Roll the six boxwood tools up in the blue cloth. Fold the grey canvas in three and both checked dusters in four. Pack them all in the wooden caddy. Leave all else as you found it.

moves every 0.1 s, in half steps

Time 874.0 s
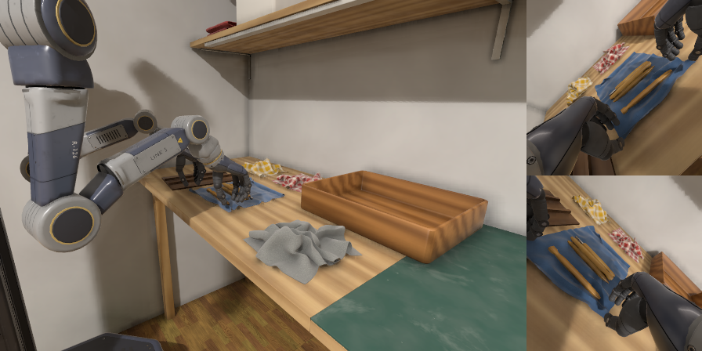C515 R480570438503600503569496572023t515528624i521566625m504566625r487566622l473569609e421550358 L443570477504600502410504456022t515471625i521434625m504435625r487434622l473432609e349549444

R499522497 L498520499
R498516499 L498516499
R498510499 L498512499
R498506499 L498508499
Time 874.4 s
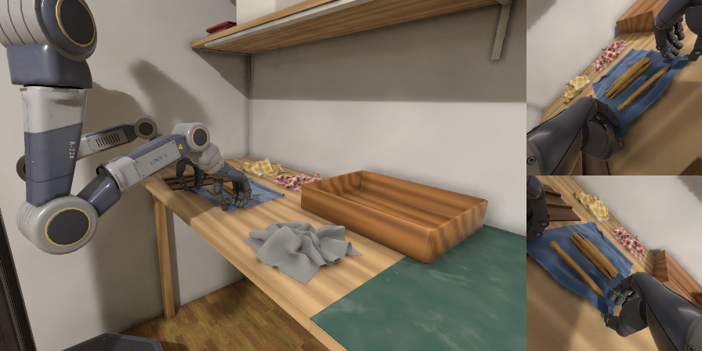C515 R480574438503600503569496572023t515528624i521566625m504566625r487566622l473569609e420550356 L443574477504600502411504456022t515472625i521434625m504435625r487434622l473432609e347549443

R498506499 L498504499
L498502499
hold
hold
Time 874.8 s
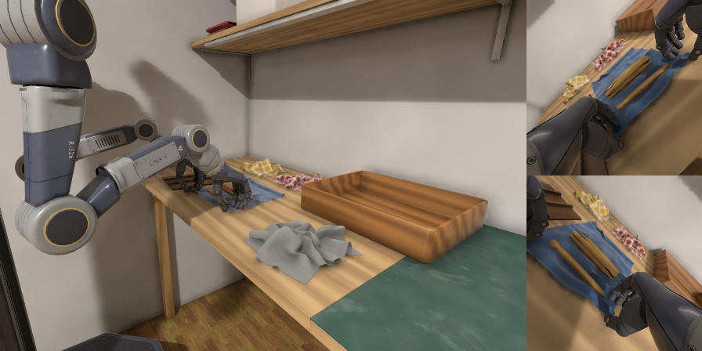C515 R480575438503600503569496572023t515528624i521566625m504566625r487566622l473569609e420550356 L443575477504600502411504456022t515472625i521434625m504435625r487434622l473432609e347549443

hold
Rt500502500i500498500m500497500r500497500l500497500 L502498501t500497500i500501500m500502500r500503500l500503500
R498500499501500498500t500505500i500496500m500495500r500495500l500495500 L504498502501500498500t500494500i500504500m500504500r500505500l500505500
Ri500496500m500495500l500495500 L504500502502500496500m500505500r500505500l500505500
